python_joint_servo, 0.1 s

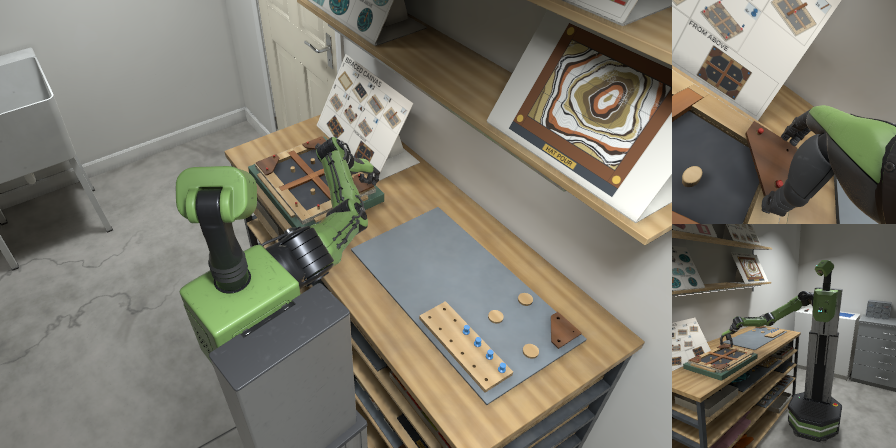R joints 37 46 53 -87 71, 480 -661 73, -1 0 -100, -16 -99 0, 79, tips 15 1 124, 24 95 126, 6 95 125, -10 43 55. Torso joints 738. Base. Camera -634 242 1294, 59 -42 -70, -62 -78 -6
arm.servo_j([0.649, 0.804, 0.917, -1.512, 1.241])
arm.gripper.move(0.079)
arm.move_thumb(0.015, 0.001, 0.124)
arm.move_index(0.024, 0.095, 0.126)
arm.move_middle(0.006, 0.095, 0.125)
arm.move_ring(-0.010, 0.043, 0.055)
torso.move(0.738)
base.move(0.000, 0.000, 0.000)

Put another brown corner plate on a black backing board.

arm.servo_j([0.650, 0.803, 0.917, -1.513, 1.241])
arm.gripper.move(0.080)
arm.move_thumb(0.015, 0.000, 0.124)
arm.move_index(0.024, 0.097, 0.126)
arm.move_middle(0.006, 0.097, 0.125)
